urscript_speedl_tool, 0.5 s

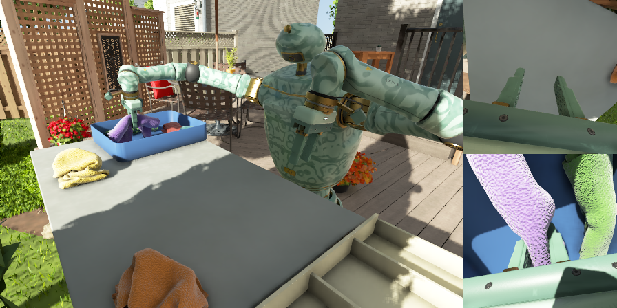R -428 341 1130, -10 98 14, -62 -17 77, 22. L 166 255 581, -22 98 0, -70 -16 -69, 45. Base. Camera 1232, 0 39 92, 100 -1 0

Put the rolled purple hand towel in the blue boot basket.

speedl(in_tool([-0.008, 0.032, 0.061, 0.00, 0.00, 0.00]), a=5) # right
rq_move(209) # right
speedl(in_tool([0.000, 0.000, 0.000, 0.00, 0.00, 0.00]), a=5) # left
rq_move(151) # left
set_base([0.000, 0.000, 0.000])
